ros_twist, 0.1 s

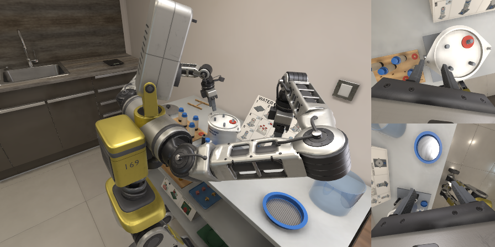R 398 -255 353, 0 0 -100, -87 -50 0, 88. L 502 193 258, 26 -10 -96, -36 -93 0, 43. Base. Camera -202 -550 767, 49 70 -53, 83 -56 3

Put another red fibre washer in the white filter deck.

right_twist: {linear: {x: 0.000, y: 0.000, z: 0.000}, angular: {x: 0.00, y: 0.00, z: 0.00}}
right_gripper: {position: 0.088}
left_twist: {linear: {x: -0.108, y: 0.257, z: -0.063}, angular: {x: 0.10, y: 0.40, z: 0.59}}
left_gripper: {position: 0.043}
cmd_vel: {linear: {x: 0.000, y: 0.000}, angular: {z: 0.00}}
